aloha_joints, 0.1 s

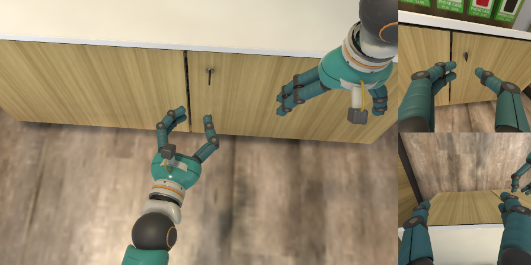R joints 116 37 -67 98 80 -96 -5, 506 22 583, 0 0 -100, 0 100 0, 126, tips 0 -75 146, 12 74 147, -12 74 147. L joints 18 17 0 108 35 -3 73, 533 241 436, 97 -19 -16, -18 -98 9, 34, tips 0 28 145, 12 -23 146, -12 -23 146. Torso joints 154. Camera 213 200 1161, 37 3 -93, 7 -100 -1
[0.312, 0.298, -0.001, 1.881, 0.609, -0.047, 1.273, 0.27, 0.000, 0.028, 0.145, 0.012, -0.023, 0.146, -0.012, -0.023, 0.146, 2.017, 0.647, -1.166, 1.719, 1.389, -1.684, -0.081, 1.00, 0.000, -0.075, 0.146, 0.012, 0.074, 0.147, -0.012, 0.074, 0.147, 0.154]

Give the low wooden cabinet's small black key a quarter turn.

[0.388, 0.136, -0.023, 1.707, 0.506, 0.188, 1.168, 0.29, 0.000, 0.027, 0.146, 0.012, -0.026, 0.146, -0.012, -0.026, 0.146, 2.017, 0.647, -1.166, 1.719, 1.389, -1.684, -0.081, 1.00, 0.000, -0.075, 0.146, 0.012, 0.074, 0.147, -0.012, 0.074, 0.147, 0.154]
